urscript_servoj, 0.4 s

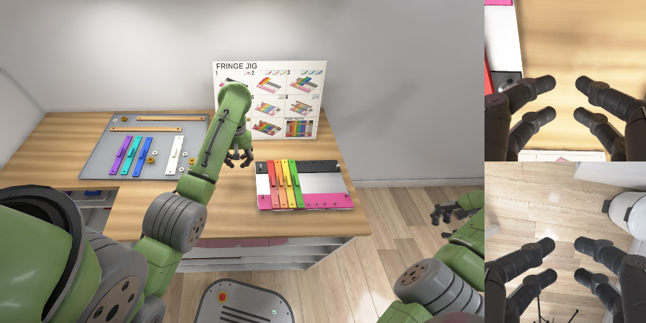R joints 40 -5 86 36 112 157 47, 423 -485 94, 0 0 -100, 91 42 0, 18, tips 18 -17 147, 18 17 146, -18 17 146, -18 -17 146. L joints -8 -12 96 29 60 -147 -8, 510 133 89, 0 -1 -100, -25 97 -1, 19, tips 18 17 146, 18 -17 146, -18 -17 147, -18 17 147. Torso joints 619. Base. Camera 104 16 657, 58 14 -81, 24 -97 0
servoj([0.6980, -0.0937, 1.4947, 0.6257, 1.9485, 2.7471, 0.8135]) # right
rq_move(218) # right
set_thumb([0.018, -0.017, 0.147]) # right
set_index([0.018, 0.017, 0.146]) # right
set_middle([-0.018, 0.017, 0.146]) # right
set_ring([-0.018, -0.017, 0.146]) # right
servoj([-0.1416, -0.2099, 1.6677, 0.5071, 1.0438, -2.5646, -0.1418]) # left
rq_move(218) # left
set_thumb([0.018, 0.017, 0.146]) # left
set_index([0.018, -0.017, 0.146]) # left
set_middle([-0.018, -0.017, 0.147]) # left
set_ring([-0.018, 0.017, 0.147]) # left
set_torso([0.619])
set_base([0.000, 0.000, 0.0000])

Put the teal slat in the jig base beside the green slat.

servoj([0.6972, -0.0940, 1.4944, 0.6269, 1.9480, 2.7464, 0.8144]) # right
servoj([0.1450, -0.2182, 1.6464, 0.5483, 1.0695, -2.6067, -0.4060]) # left
set_index([0.018, -0.018, 0.147]) # left
set_base([0.000, 0.000, 0.0001])
